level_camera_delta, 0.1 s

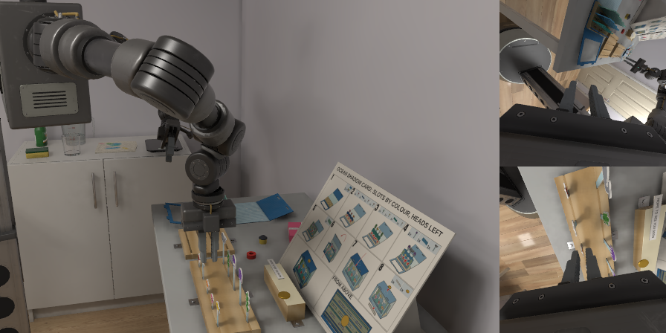R -82 499 932, 0 100 1, 97 0 25, 13. L -269 460 1573, 9 56 -82, 31 -80 -51, 25. Base. Camera 602, 0 30 95, 100 -1 0

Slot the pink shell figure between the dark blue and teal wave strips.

R507516451500500500500 L500500500 B500500500
